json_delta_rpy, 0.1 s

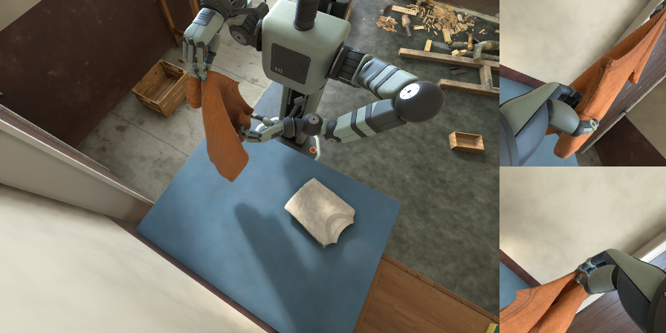R 478 -51 1361, 47 8 -88, 88 0 47, 0, tips 13 42 100, 19 48 106, 4 48 106, -11 41 102. L 415 0 1131, -1 -100 -1, -100 1 0, 33, tips 13 -19 104, 18 -63 105, 3 -66 105, -10 -68 102. Base. Camera 737 241 1748, -30 -23 -93, -52 85 -5

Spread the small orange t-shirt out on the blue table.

{"left": {"grip": 0.47, "index": {"index_x": 0.0, "index_y": 1.2, "index_z": -0.2}, "middle": {"middle_x": 0.0, "middle_y": 1.3, "middle_z": 0.3}, "ring": {"ring_x": 0.0, "ring_y": 1.7, "ring_z": 0.0}}}
